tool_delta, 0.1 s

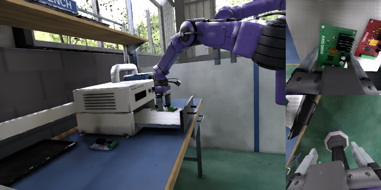R 405 8 862, 0 100 0, 92 0 38, 94. L 100 228 954, 1 100 -1, 56 0 83, 79. Camera 340, -2 15 99, 99 10 0

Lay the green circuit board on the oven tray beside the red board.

R500500500 L507521519500502501494
